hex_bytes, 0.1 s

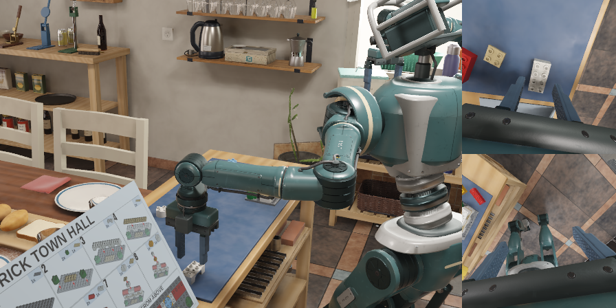R 493 405 1759, 0 100 0, 89 0 46, 110. L -74 657 1113, 0 100 0, 90 0 -45, 48. Base. Camera 722, 1 35 94, 100 -2 0

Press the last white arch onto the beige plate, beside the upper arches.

80080080080080080000080A80386080A7F97F390D800800800
